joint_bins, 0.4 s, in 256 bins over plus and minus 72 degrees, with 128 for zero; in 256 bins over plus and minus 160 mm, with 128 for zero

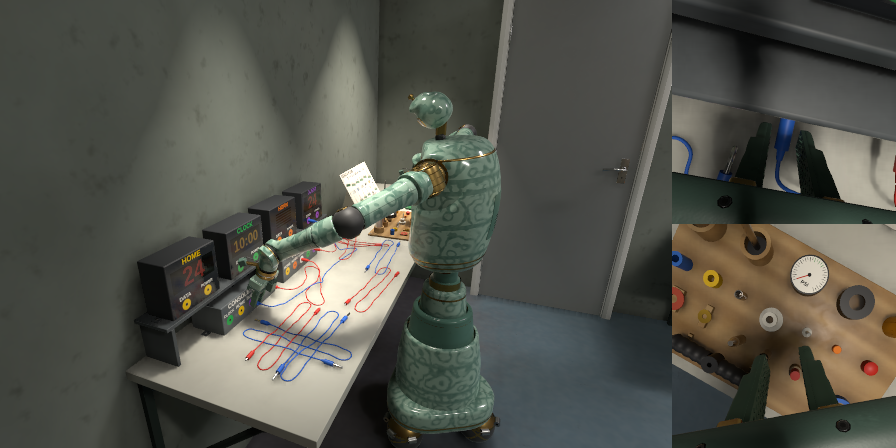R joints 47 107 -76 101 129 -54 -46, 293 -570 143, 19 18 -96, 67 -74 -1, 29. L joints 71 59 -93 61 102 -47 15, 565 510 49, 38 -1 -92, 0 -100 1, 25. Torso joints 353. Base. Camera -164 1469 753, 38 -86 -34, -92 -40 -2

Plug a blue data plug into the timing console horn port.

136 138 132 149 133 115 118 63 133 141 127 149 121 123 141 59 128 128 128 128
